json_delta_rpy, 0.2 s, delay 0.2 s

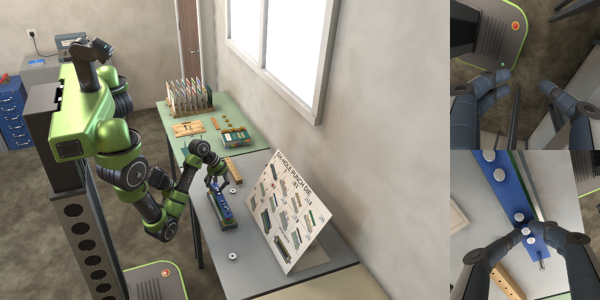R 447 4 912, 0 2 -100, -95 32 1, 16, tips 0 -10 145, 12 13 145, -12 33 146. L 245 65 797, 0 0 -100, 95 30 0, 38, tips 0 28 146, 12 -27 147, -12 -27 147. Base. Camera 131 -1116 1935, 25 78 -57, 95 -32 -2

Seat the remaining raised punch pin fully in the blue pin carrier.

{"right": {"grip": 0.13, "thumb": {"thumb_x": 0.0, "thumb_y": -3.3, "thumb_z": 0.8}, "index": {"index_x": 0.0, "index_y": 2.5, "index_z": 1.8}}}
